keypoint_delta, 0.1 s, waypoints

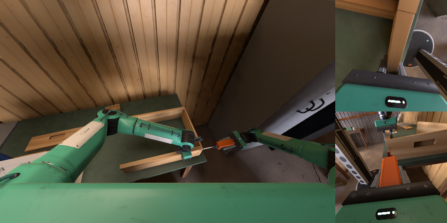R 356 704 304, -95 25 -21, -22 -2 98, 42. L 89 711 243, -1 100 -1, 23 -1 -97, 22. Base. Head 0 50. Camera 1571, 0 77 64, 100 0 0

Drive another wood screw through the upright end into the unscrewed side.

R490502499499496507503500487 L502499500497500523507499481 B500500500
